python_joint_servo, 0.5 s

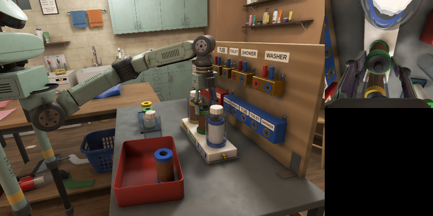R joints -30 109 87 64 73 101 -136, 839 -45 142, 0 0 -100, -99 -17 0, 54. Torso joints 619. Base. Camera 597 -746 435, 9 93 -35, 99 -13 -9
arm.servo_j([-0.521, 1.911, 1.516, 1.125, 1.283, 1.760, -2.379])
arm.gripper.move(0.054)
torso.move(0.619)
base.move(0.000, 0.000, 0.000)

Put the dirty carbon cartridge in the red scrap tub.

arm.servo_j([-0.510, 1.942, 1.502, 1.090, 1.266, 1.795, -2.366])
arm.gripper.move(0.049)
